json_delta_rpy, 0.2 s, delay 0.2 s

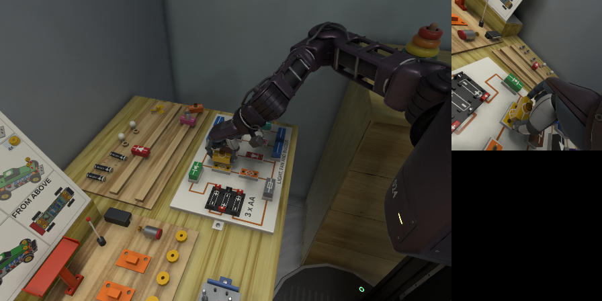R 467 -144 60, 1 0 -100, 100 2 1, 28, tips 13 11 104, 13 64 106, 5 38 53, -8 34 48, -18 34 43. Base. Camera 324 335 568, 19 -69 -70, -96 -28 2

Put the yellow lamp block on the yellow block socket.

{"arm": {"position": {"x": 0.8, "y": 1.3, "z": -2.6}, "rotation": {"roll": 0.6, "pitch": 0.1, "yaw": 0.4}, "grip": 0.16}}
